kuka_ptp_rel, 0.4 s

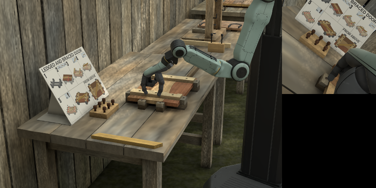R joints 34 11 109 -22 -89 31, 495 -353 101, -1 -1 -100, 33 -95 1, 30, tips 19 22 149, 19 90 150, 8 52 90, -13 49 80. Torso joints 670. Base. Camera 2073 911 870, -71 -60 -36, -64 77 -1

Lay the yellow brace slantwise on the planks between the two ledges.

PTP_REL {A1 -5.36, A2 4.50, A3 -7.13, A4 0.77, A5 3.49, A6 -10.91}
GRIP(29.9)
